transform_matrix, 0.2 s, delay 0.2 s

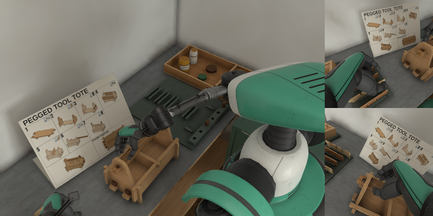R 453 92 206, -2 29 -96, 100 9 0, 27, tips 15 29 125, 22 72 128, 3 72 129, -12 80 122, -28 82 109. L 439 336 194, -9 -49 -86, -98 17 0, 20, tips 15 -22 124, 15 -71 125, 6 -44 74, -10 -40 66, -21 -39 60. Base. Camera -96 566 1131, 45 -55 -70, -77 -63 0
right matrix: -0.091 0.996 -0.024 0.453 0.952 0.094 0.291 0.092 0.292 0.003 -0.956 0.206; gripper: 0.027; thumb: 0.015 0.029 0.125; index: 0.022 0.072 0.128; middle: 0.003 0.072 0.129; ring: -0.012 0.080 0.122; little: -0.028 0.082 0.109
left matrix: -0.150 -0.985 -0.089 0.439 -0.851 0.174 -0.495 0.336 0.503 0.002 -0.865 0.194; gripper: 0.020; thumb: 0.015 -0.022 0.124; index: 0.015 -0.071 0.125; middle: 0.006 -0.044 0.074; ring: -0.010 -0.040 0.066; little: -0.021 -0.039 0.060
base: 0.000 0.000 0.000

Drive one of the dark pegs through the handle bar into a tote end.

right matrix: -0.091 0.995 -0.027 0.454 0.952 0.095 0.289 0.092 0.291 0.001 -0.957 0.246; gripper: 0.048; thumb: 0.015 0.016 0.124; index: 0.021 0.080 0.126; middle: 0.004 0.078 0.126; ring: -0.012 0.093 0.122; little: -0.028 0.095 0.107
left thumb: 0.016 -0.022 0.124; middle: 0.006 -0.043 0.074; little: -0.021 -0.039 0.059
